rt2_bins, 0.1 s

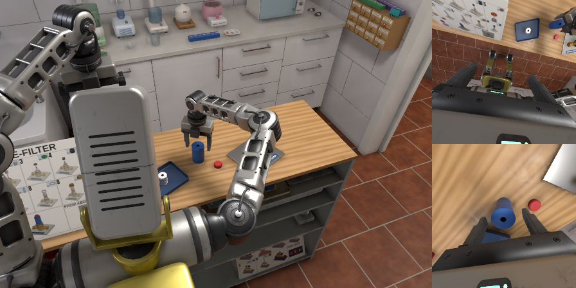R 532 -284 78, 0 0 -100, -56 -83 0, 75. L 341 13 464, 0 0 -100, 0 -100 0, 110. Base. Camera -332 -29 931, 68 -26 -68, -35 -94 1

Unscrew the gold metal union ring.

0 127 123 137 125 124 119 81 128 128 128 128 128 128 0 128 128 128
